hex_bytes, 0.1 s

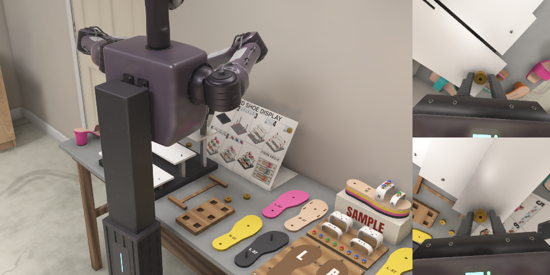R -6 906 1743, 1 100 0, 11 0 99, 35. L -228 905 1973, 1 100 0, -98 1 21, 35. Base. Camera 1106, 0 48 88, 100 -1 0

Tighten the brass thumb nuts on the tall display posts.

8008008007F87F95D4AE07F57FD8007F17FC5BDAEE800800800
